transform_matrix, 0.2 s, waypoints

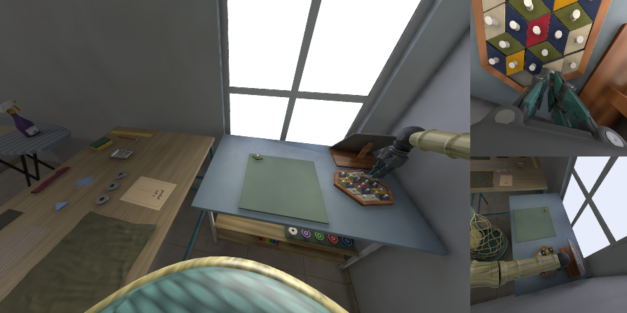R 937 -371 63, 0 1 -100, 92 39 1, 10. Camera 125 36 670, 67 33 -67, 45 -89 0
matrix: -0.388 0.922 0.003 0.937 0.922 0.388 0.007 -0.371 0.005 0.005 -1.000 0.063; gripper: 0.010

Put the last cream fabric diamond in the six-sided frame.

matrix: -0.388 0.922 0.003 0.936 0.922 0.388 0.007 -0.370 0.005 0.005 -1.000 0.063; gripper: 0.000
